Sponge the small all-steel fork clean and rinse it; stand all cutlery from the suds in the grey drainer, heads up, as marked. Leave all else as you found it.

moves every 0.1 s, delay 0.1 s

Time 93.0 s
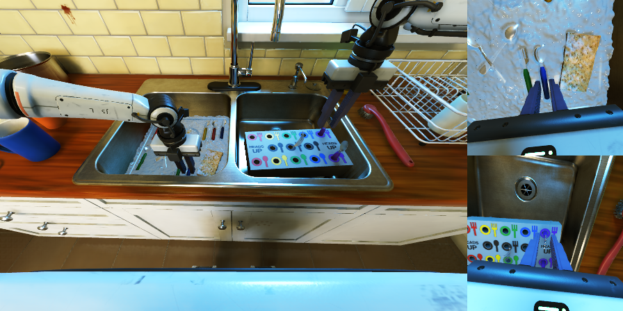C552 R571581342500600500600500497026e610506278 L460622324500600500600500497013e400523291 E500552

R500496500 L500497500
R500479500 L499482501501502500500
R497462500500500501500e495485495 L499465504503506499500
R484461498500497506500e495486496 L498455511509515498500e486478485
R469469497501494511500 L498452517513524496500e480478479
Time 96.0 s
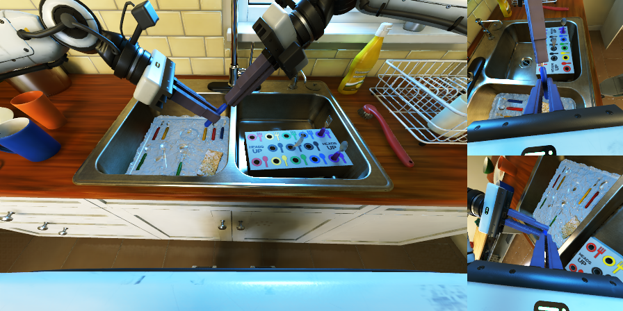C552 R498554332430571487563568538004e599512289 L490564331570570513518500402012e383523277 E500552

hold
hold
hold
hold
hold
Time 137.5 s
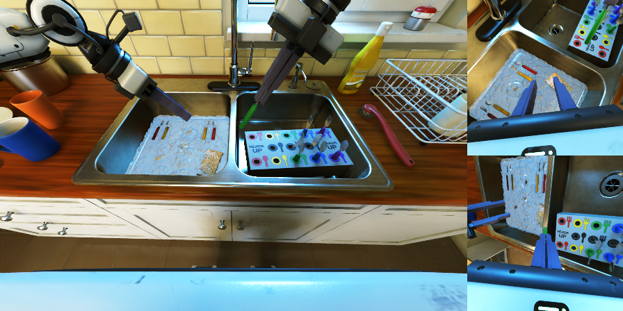C552 R519556336460591492591540493002e595496284 L460577349544586524566487426040e382519276 E500552

R528502505503499486500 L462530528490475510500
R528502504503499486500 L462531527490475510500
R529501504503499486500 L461530527489476510500
R529502505502499486500 L462529526489476510500
R528505505502500486500e493491497 L463530526490476510500
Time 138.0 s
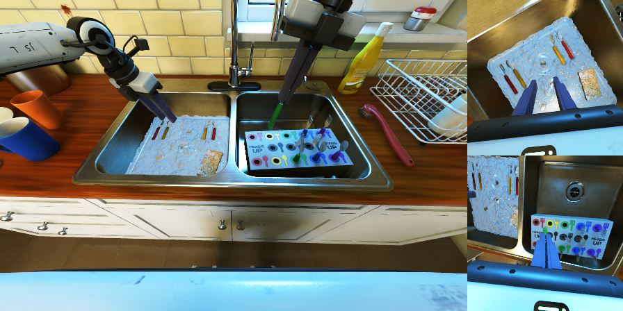C552 R535557338485599497599515496002e592492282 L438593364516597518594490467040e394521287 E500552

R523512504502500488500 L468534523492479508500
R513520502502499493500 L476539518494485506500
R505520501 L486534512497491505500
R502510500 L495517505
R501501499500500500500
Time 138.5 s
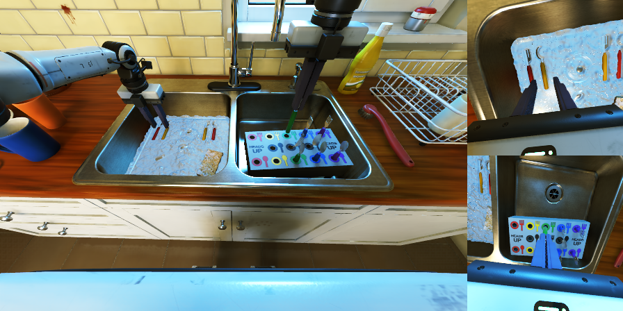C552 R543565340500600500600500497002e592492282 L425611373500600508600500497040e407530296 E500552

L500500500500500500500
hold
hold
R499500500
hold
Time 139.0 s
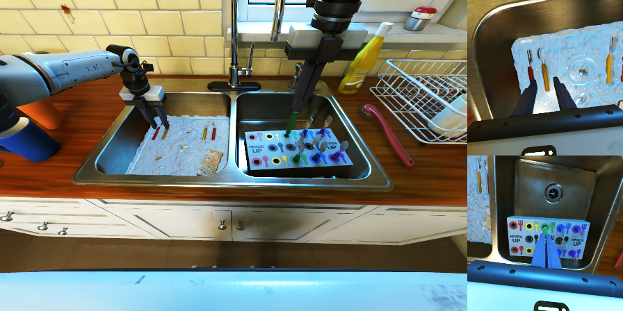C552 R543564340500600500600500497002e592491282 L425611374500600508600500497040e407530296 E500552

hold
hold
R499500500
hold
hold
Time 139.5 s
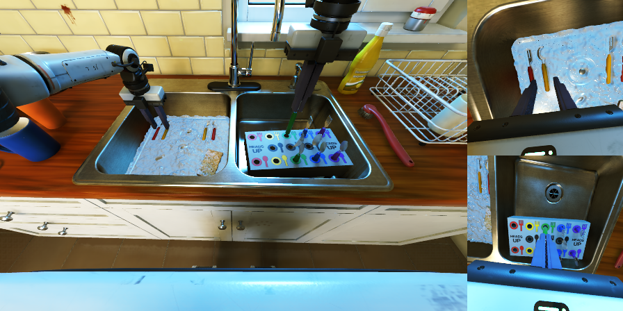C552 R543565340500600500600500497002e592491283 L425611374500600508600500497040e407530296 E500552

hold
hold
hold
hold
hold
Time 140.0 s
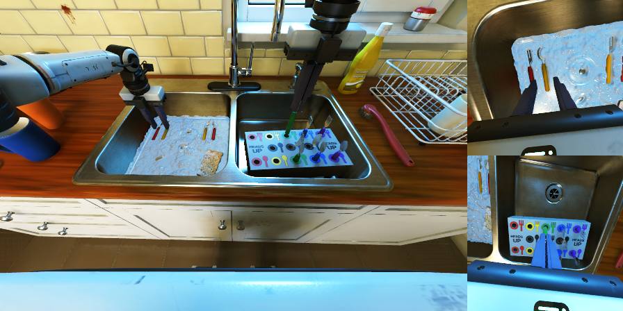C552 R543565340500600500600500497002e592492283 L425611374500600508600500497040e407530296 E500552

hold
hold
hold
hold
hold
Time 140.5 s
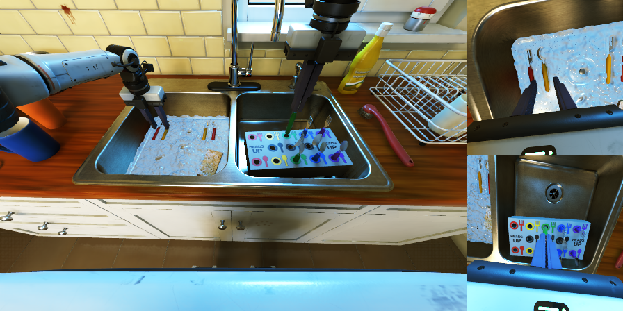C552 R543565340500600500600500497002e592491283 L425611374500600508600500497040e407530296 E500552

hold
hold
hold
R501503501 L501507500500500500483
R502507501 L501514500
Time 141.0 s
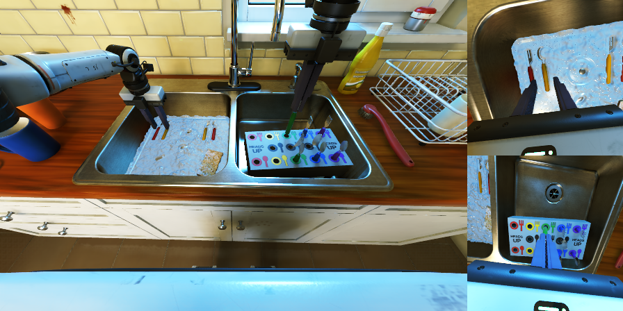C552 R543565340500600500600500497002e592492283 L425612374500600508600500497040e408530296 E500552

R502512500 L501516501
R500516500 L500513501
R500522500 L500511501
R500527500e500506504 L500510501
R500525500e500506504 L501510501
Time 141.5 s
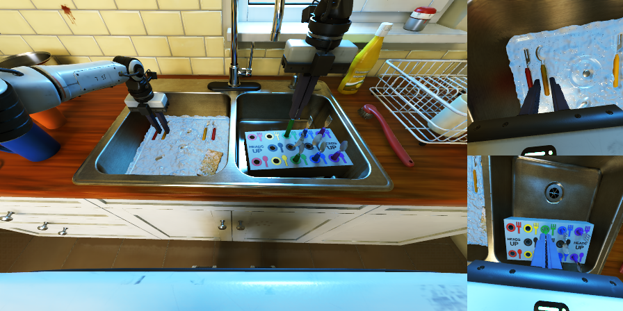C552 R544574340500600500600500497002e593495285 L425619374500600508600500497023e409535297 E500552

R500518500e503509504 L501509501
R500509500e503507503 L500505500
Re502503501
L499500500
hold
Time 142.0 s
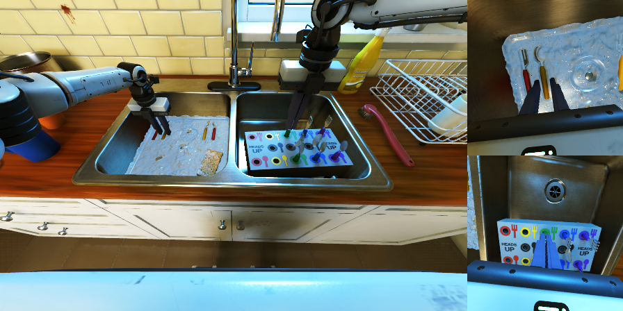C552 R543580340500600500600500497002e593498286 L425622374500600508600500497023e410536297 E500552

hold
hold
R501500500
hold
hold
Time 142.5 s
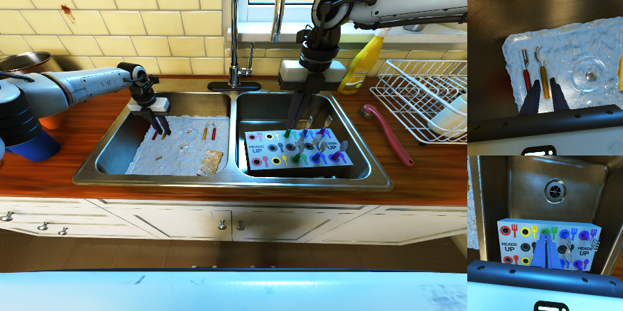C552 R544581340500600500600500497002e594498286 L425622374500600508600500497023e410536297 E500552

hold
R500499500500500500524 L500500500500500500477
hold
R500500500
hold
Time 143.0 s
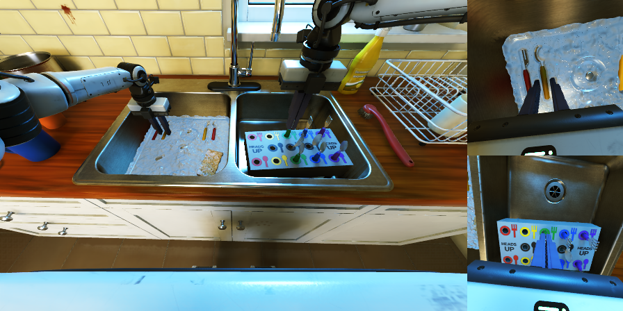C552 R544580340500600500600500497018e594498286 L425622374500600508600500497022e410536297 E500552

hold
hold
R500493500 L500491499501501500500
R500480500 L501475498502502499500
R500470499 L505461496505509498500
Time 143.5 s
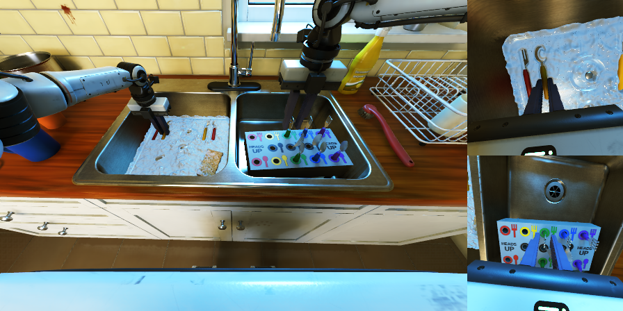C552 R544578340500600500600500497026e594497285 L425619374500600510600500496012e407533296 E500552

R498468499500500501500 L511455494510519498500
R492472499500498504500 L518455491513524496500e464475474
R485479498501494509500 L525457487513525494500e467481473
R480484498501492513500 L531463483512525492500e471489474
R477486497500492515500 L536469479510524491500
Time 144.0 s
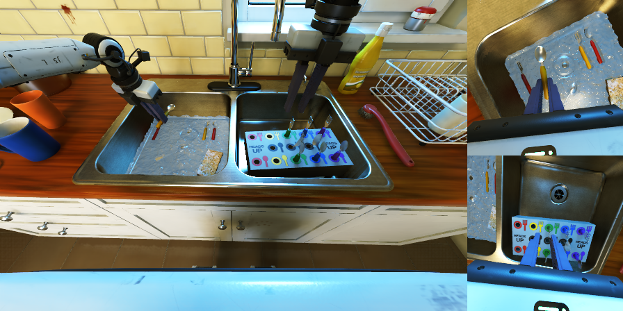C552 R539563339490599501599510504026e596495282 L435595369515595528591498458012e389521282 E500552

R477487497501492515500 L539475475508521491500
R477487497501492514500e508506498 L541478474507520491500
R478487497500492514500e506506500 L542479473506520490500
R478486497501492515500 L541479472506519490500
R478486496501492515500 L541479472506519490500
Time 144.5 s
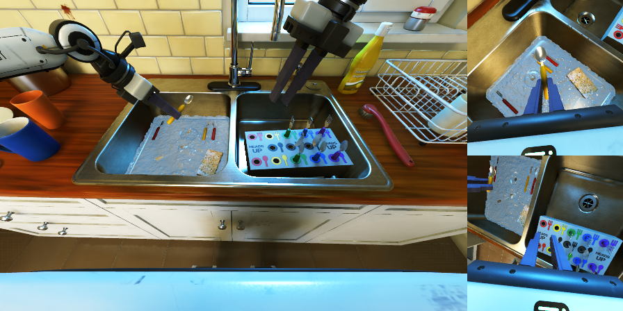C552 R526556338463593498591537519026e601499282 L457581355542585531567494426012e381522274 E500552

R477485496500492514500 L541479472506519490500
R478485497500492514500 L541479472507519490500
R478485496501492515500 L541479471507519490500
R479485496501492515500 L541478471507519490500
R479485496501492514500 L540478470506519491500e503504505
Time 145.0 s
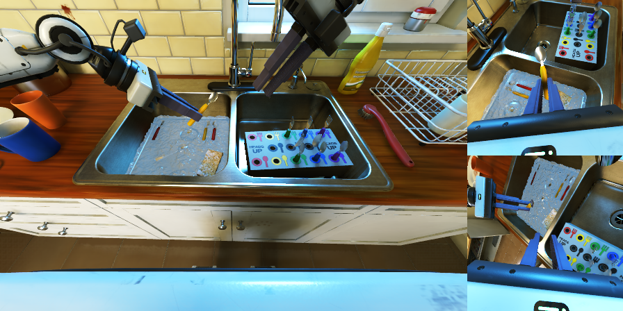C552 R514547335439579491573560533026e603506285 L480569339567571522535496406012e379526273 E500552

R478494496500494511500 L530483477505515493500e504501505
R477510496e495506505 L514492490
R476521496e493504506
R476524496e493505507 L499500500500500499500
R483519496
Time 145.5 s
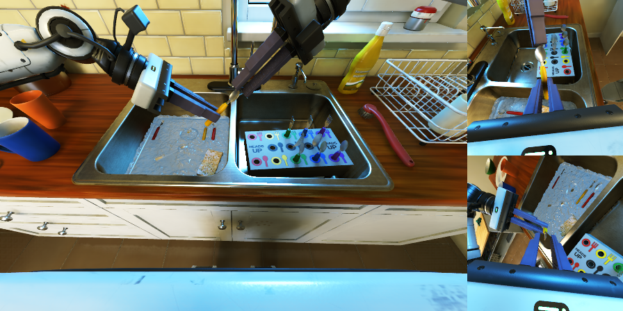C552 R501550333431571487563568538026e599510289 L490563331575564514518500402012e381526275 E500552

R492508498
R499502500501500501500
hold
R501500500500500500500
hold
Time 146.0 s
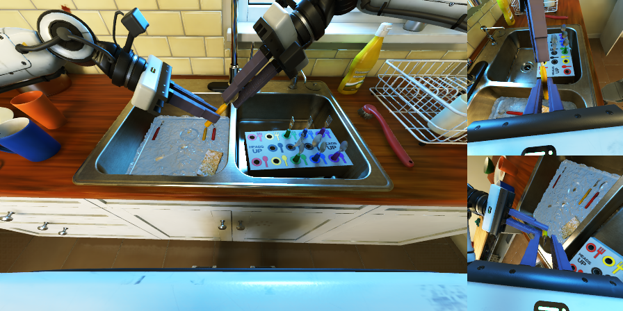C552 R498554332430570487562568538026e599511289 L490564331575564514518500402012e380526275 E500552

R500499500500500500474
hold
hold
hold
hold
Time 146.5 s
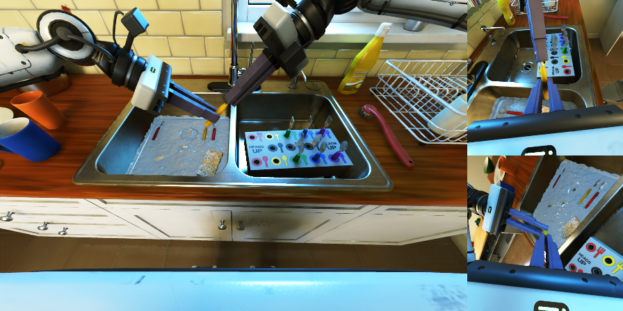C552 R498554332430571487562568538004e599511289 L490564331576564514518500402012e380526275 E500552

hold
hold
hold
L500500500499500500528
hold
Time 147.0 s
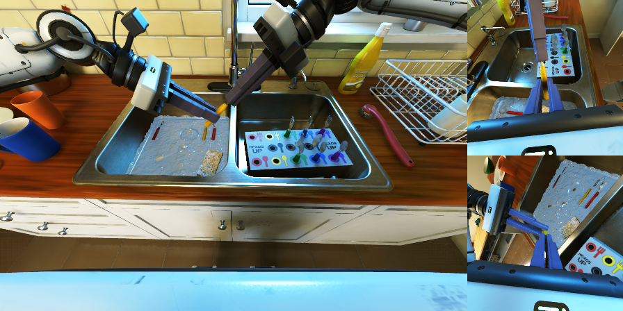C552 R498554332430571487562568538004e599511289 L490564331575564514518500402012e380526275 E500552

hold
hold
hold
hold
R505501497500502496500 L490498500500499502500
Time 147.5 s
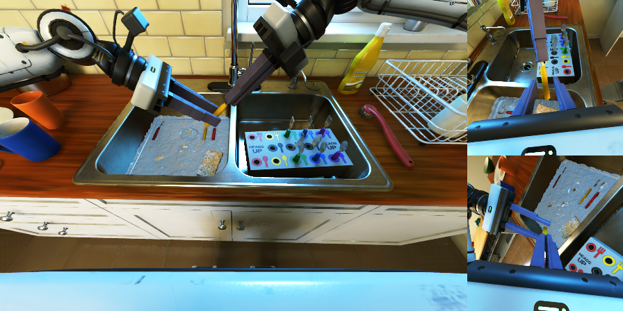C552 R498554332430571487562568538004e599511289 L490564331575564514518500402040e380526275 E500552

R514503493499506489500 L472494500498498505500
R520502489499509485500 L461501502496496509500
R523503488499509484500 L460520507494492514500
R524504488499509484500e499475486 L462534511492490517500
R524503488499509484500e496475486 L463537511492490518500
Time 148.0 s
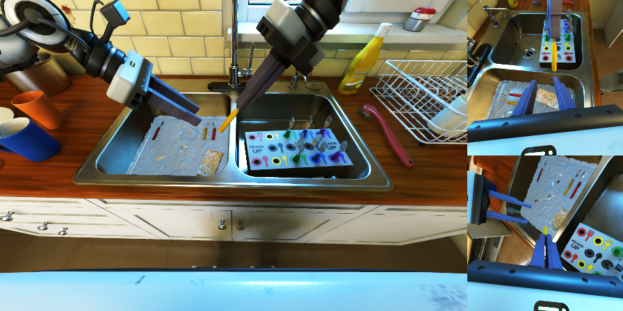C552 R507555328447585495581552527004e601500282 L473568333562577515528496404040e378524271 E500552

R523502487499509483500e494477488 L462536511492490519500
R523502487499508483500e493479490 L462535511492490519500
R523502488498508484500e492480490 L463535511492491519500
R523502487498509484500 L462535510492491519500
R523502487499509484500 L462535509492490518500
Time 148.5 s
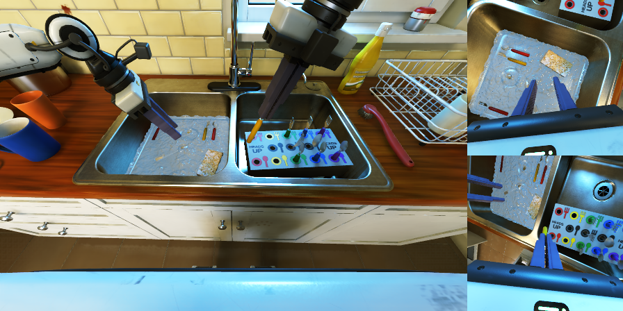C552 R520556321475597500596525511004e597488276 L452588339529595509546494412040e383521277 E500552

R524502487499509484500 L463535509493490518500
R520509489499507486500 L469537508494492516500e516503516
R513521493499505490500 L478540506496494512500e514507514
R507522496499503495500 L487533504498497507500e510507510
R503511498 L494516501e504503504
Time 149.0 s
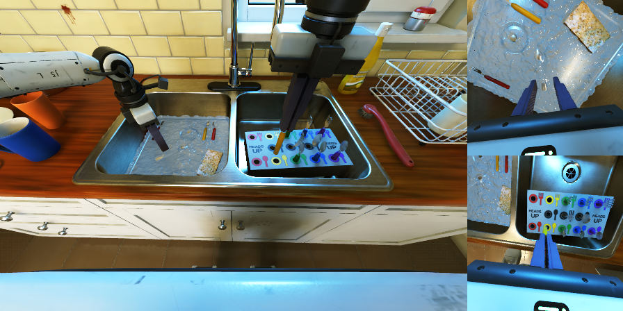C552 R530563315499600500600500497004e593484275 L435609343501600500560499420040e391524285 E500552

R501502499 Le500500500
hold
hold
R500503500 L501507501500500500479
R500507500 L501514501
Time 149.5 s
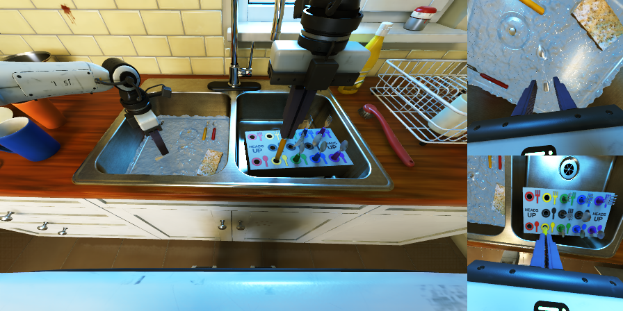C552 R531564315500600500600500497004e594484275 L435611343500600500560500420040e391525285 E500552

R500512500 L500516501500501500500
R500515500e498501503 L500514501
R500522500 L501512500
R500527500 L501511499
R500525500 L500510500
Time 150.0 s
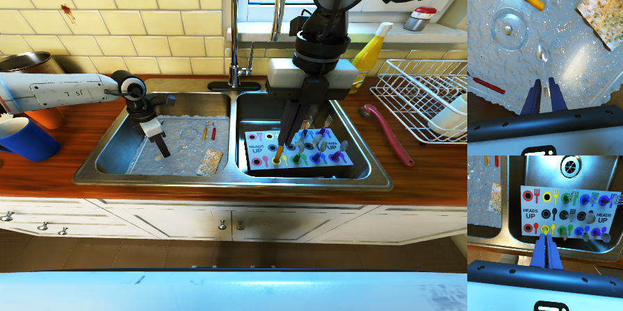C552 R531574314500600499600500497004e593487278 L435619344500600500559500420019e392528287 E500552

R500519500 L500508501
R500510500 L500505500
hold
hold
hold
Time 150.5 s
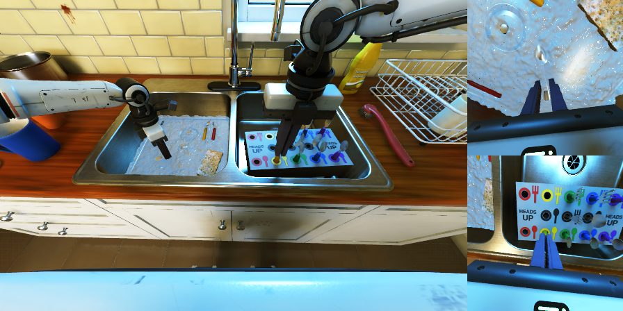C552 R531581314500600500600500497004e593489279 L435622344500600500559500420019e393529287 E500552

R500499500500500500522 L500500500500500500481
hold
hold
hold
hold
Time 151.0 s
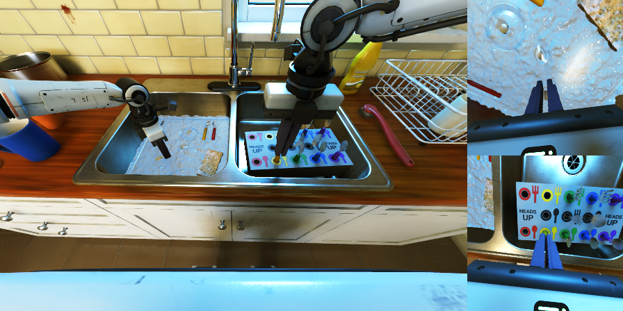C552 R531580314500600500600500497026e593489279 L435622344500600500559500420010e393529287 E500552

hold
R500491500 L501490501500501499500
R499475500e499490491 L503473502501501498500
R498466501500500502500 L508459504504503495500
R495465504500499505500 L516452506506507490500
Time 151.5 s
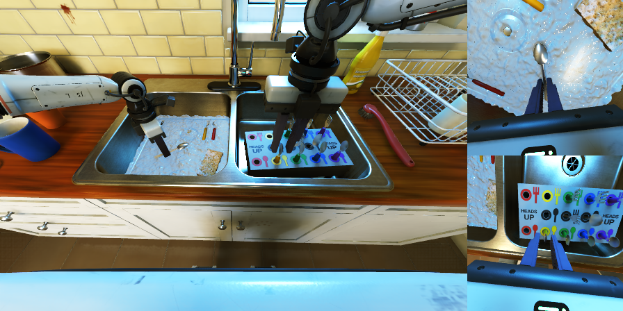C552 R530571315498600500600502497026e594486276 L437611345504600503557500418010e390525285 E500552

R490470510499497510500 L524452505507510486500
R485477514499496514500 L532454502508510485500
R483481516499496517500 L538458496507509484500
R482482517498495519500e512515505 L542463490506509484500
R482481517498495519500 L545467487506509484500
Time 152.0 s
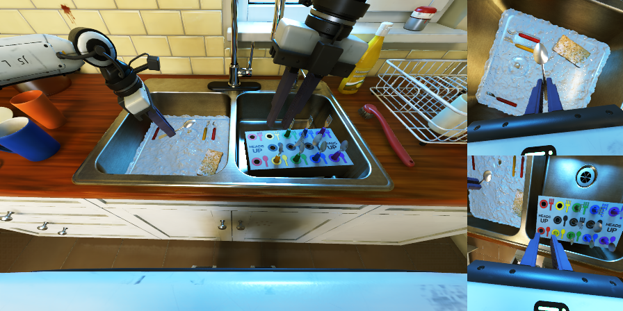C552 R522557322471596496596529504026e600491277 L455587344533593513541498409010e384522278 E500552

R482480517499496519500 L546469485505509484500e496498495
R483481517499496518500 L546470483505509485500
R483480516499495518500 L546469483505509485500
R482479516499495519500 L546469482505509485500
R483479517499496519500 L546469482505509484500
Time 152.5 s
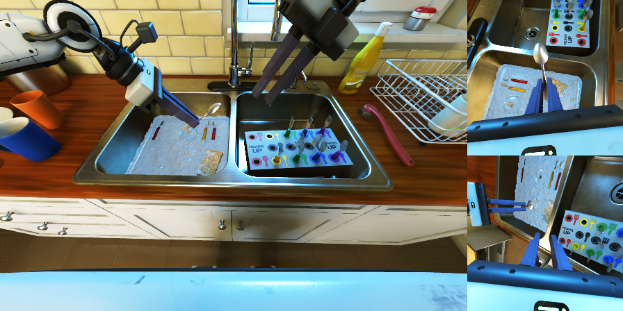C552 R513547330443582490581558511026e602501282 L478571336558580515526499403010e383522277 E500552

R488484513499497514500 L535476486503507488500
R494493505500499507500 L515489494501504494500
R498499500500500502500
R500500500 L500500500
hold
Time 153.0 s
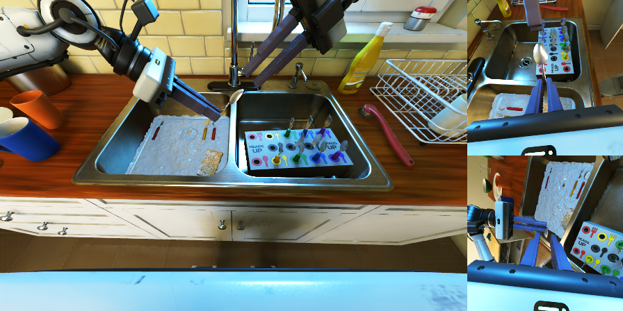C552 R509542335430571487569571513026e602505285 L490563331570571512517500402010e383524278 E500552

L500500500
R493507499
R482518496e495501504
R476525495e493502506
R474526495
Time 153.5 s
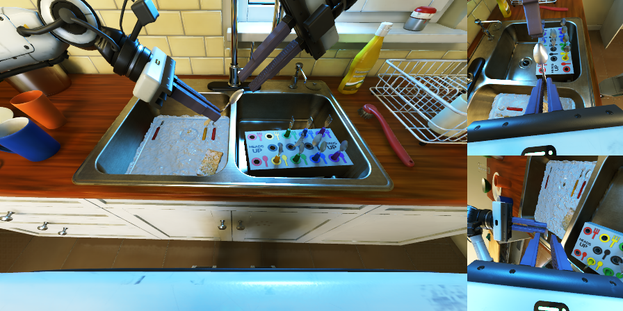C552 R504547334430571487570571513026e600506287 L490563331570571512518500402010e383523278 E500552

R480521496
R491510498
hold
hold
hold
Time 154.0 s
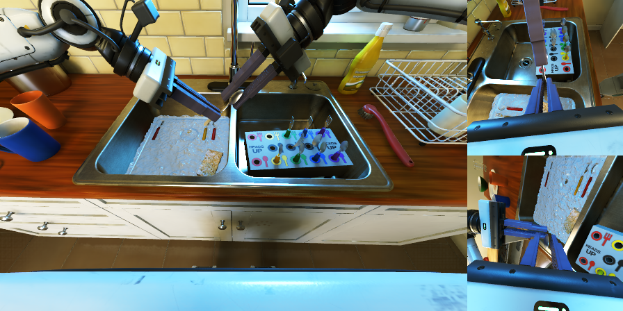C552 R497554332430571487570571513026e598508289 L490563331570571512518500402010e383524278 E500552

R500499500500500500474
hold
R500500500
hold
hold
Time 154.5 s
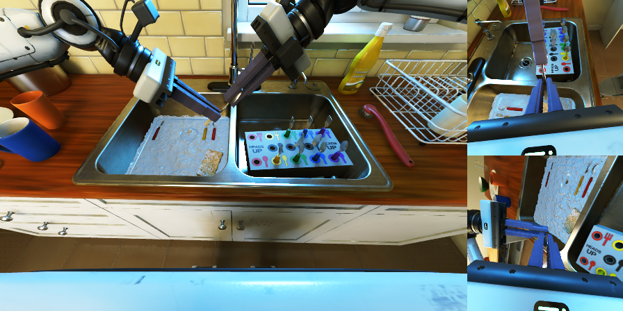C552 R497554332430570487569571513008e598508289 L490563331570571512518500402010e383524278 E500552

hold
hold
hold
L499499500500500500530
hold
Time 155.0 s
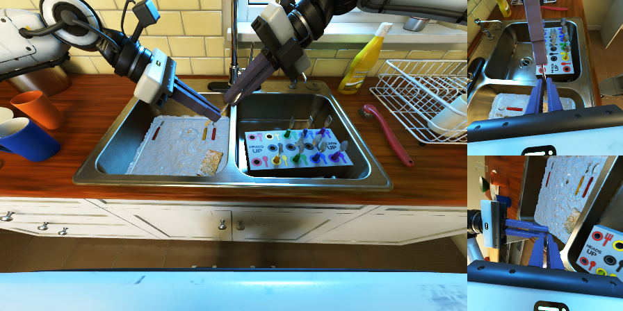C552 R497554332430570487569571512007e598508289 L490564331570571512518499402010e384524278 E500552

hold
hold
hold
hold
R505500500501501496500 L493498503499496501500
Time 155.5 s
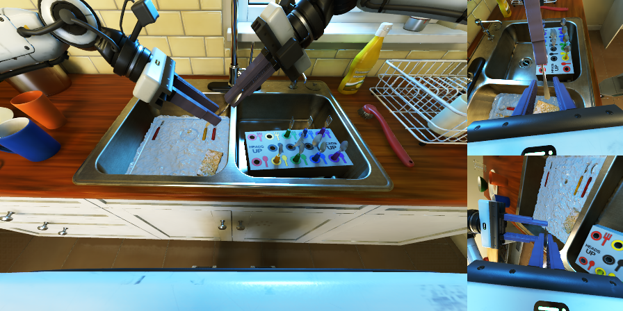C552 R497554332431571487570571513007e598508288 L490563331570571512518499402040e383524278 E500552

R513502498501502489500 L479494508496490504500
R518502495501503484500 L475502516493484506500
R520503495501504482500 L481520526490477509500e509486506
R522503497501504481500 L487533532488473511500e519483515
R522503497501504481500e485475492 L489535533488472511500e524487520
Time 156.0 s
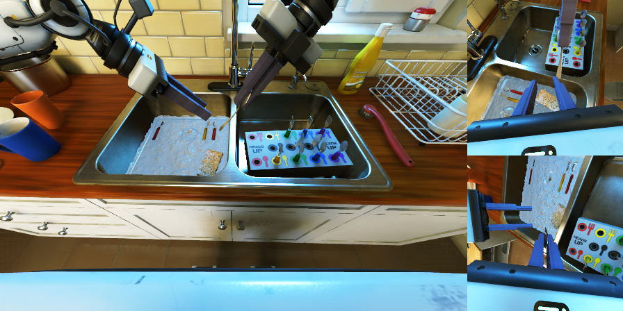C552 R506555331450586492586551510007e595497285 L481568340556580521546491412040e386518279 E500552

R521502496502504482500e485476492 L488535532488471511500e528491522
R521501496502504482500e485480493 L488535531488471511500e533492524
R522501496501504482500e483482494 L489535531488472511500
R521501496501504482500 L488535531488472511500
R521501496501504482500 L488535530488471511500
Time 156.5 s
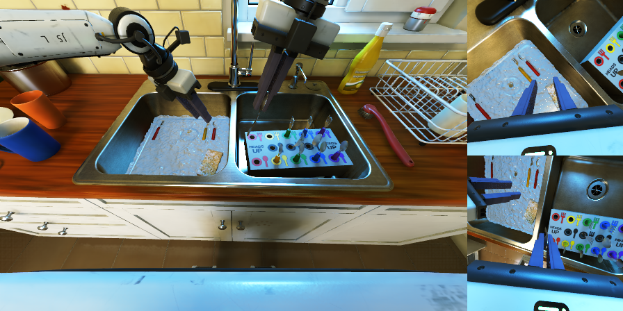C552 R519556329485599498599515502007e586486281 L473589360522595521589488457040e406515293 E500552

R521502495501504482500 L488535529488471511500
R519509496501503485500 L491538525490475510500
R513521497500502489500 L494544520493482508500
R507521498500501494500e492500503 L497537513496489505500
R503511500 L499518505
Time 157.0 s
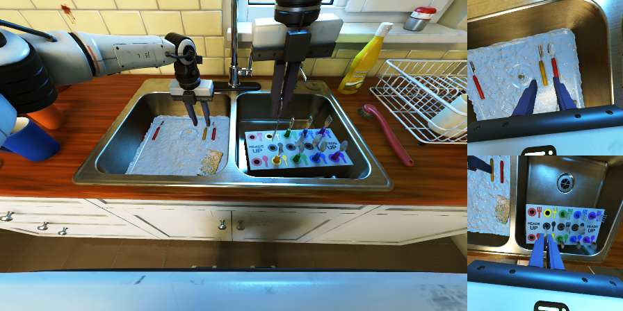C552 R527562327509600499600491497007e579483281 L469608371501600508600499496040e431528303 E500552

hold
R500500499500500500500
hold
R499502500 L500504501500500500484
R498505500 L500509501
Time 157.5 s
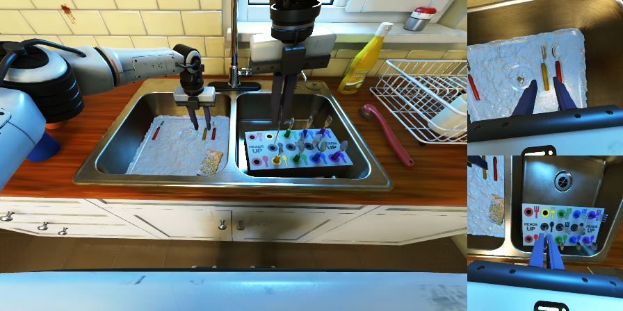C552 R528564327510599499599490497007e579483281 L469611372500600509600500498040e431528303 E500552

R499509500 L501513500
R500512500 L501514500
R500518500 L500512500
R500526500 L500510501
R500531499 L500509501
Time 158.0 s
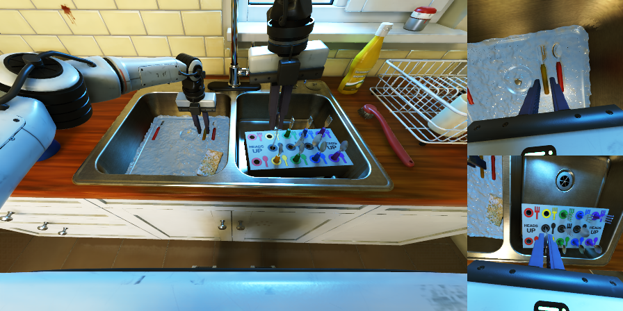C552 R528571327510599500599490497007e579486284 L469617372500600508600500498024e433533303 E500552

R500532500e497509508 L500508501
R500529500e498510509 L500508500
R499522499e503515510 L500508500
R500514499e505514508 L500506501
R500506499
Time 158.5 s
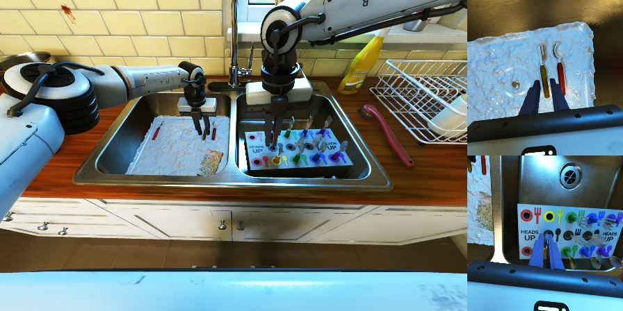C552 R527586327510599500599490497007e579492288 L469622372500600508600500498024e434535303 E500552

hold
hold
R500500500499500500519 L500500500500500500476
hold
hold
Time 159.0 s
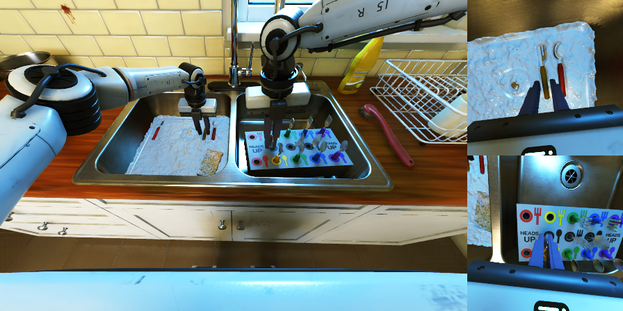C552 R527587327510599500599490497007e579493289 L469622373500600508600500498024e434535303 E500552

R500500499
hold
hold
R499490500 L499490499501502499500
R497472500 L498472497502504499500
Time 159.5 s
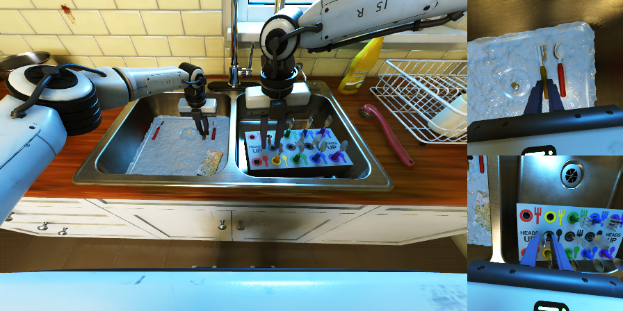C552 R527587326510599499599490497026e579492288 L469622372500600508600500497012e432534303 E500552

R494461501500500502500 L496458496506510499500
R492461502500500505500 L493454493511520497500
R490467503498501510500e511495492 L495454489514526495500
R487473505497501516500 L501455483514528493500e447474474
R486478506496501519500 L510459477513529491500e452485473
